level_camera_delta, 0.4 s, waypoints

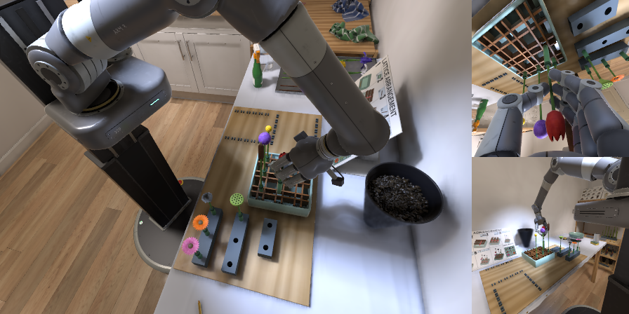R 87 603 386, -46 85 25, -68 -15 -72, 2, tips 0 -13 175, 30 5 177, 0 13 178, -30 9 177. Base. Camera 835, -8 80 59, 100 10 0

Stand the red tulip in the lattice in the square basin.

R500525500502500499498t500503499i500500500m500496499r500500501 B500500500
